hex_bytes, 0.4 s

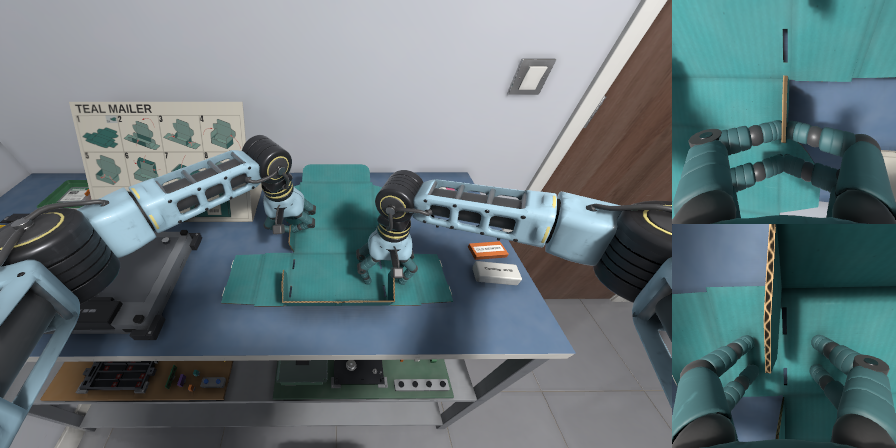R 107 513 361, 0 100 0, -100 0 0, 58, tips 19 -38 130, 19 36 130, -19 37 130, -19 -37 130. L -101 480 472, 10 98 20, -100 10 1, 0, tips 19 7 107, 19 -5 108, -19 -5 106, -19 4 107. Base. Head 0 45. Camera 1380, 0 71 71, 100 0 0

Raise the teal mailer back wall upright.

8007FC8028047F37FC6268008008008008008008008008008008008009017F179B84B65F831FFF800800800800800800800800800800800800800800800800800
